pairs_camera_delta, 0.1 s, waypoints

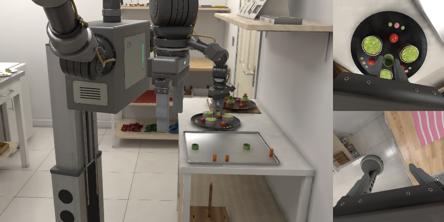R 9 9 693, -2 95 31, -25 29 -92, 110. L 276 -6 1884, -1 95 30, -86 15 -49, 30. Base. Camera 1521, 2 -95 -30

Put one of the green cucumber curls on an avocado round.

R: position x=+0 y=+0 z=+0 | L: position x=-36 y=-18 z=+51 rotation rx=-0.1 ry=-0.1 rz=+0.0 grip=-1 | base forward=+0 left=+0 turn_left=+0.0
